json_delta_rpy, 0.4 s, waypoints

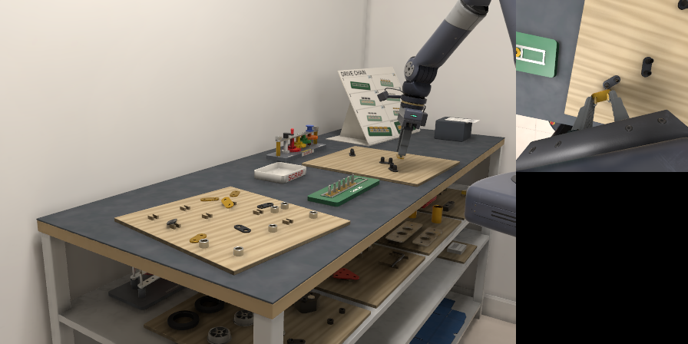R 497 -34 77, 11 10 -99, 74 -67 1, 31. Base. Camera -447 1120 381, 79 -55 -25, -57 -82 1

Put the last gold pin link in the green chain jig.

{"arm": {"position": {"x": -12.1, "y": 134.6, "z": -2.7}, "rotation": {"roll": 5.2, "pitch": -4.2, "yaw": -24.2}, "grip": 0.00}, "base": {"forward": 0.1, "left": 0.0, "turn_left": 0.0}}
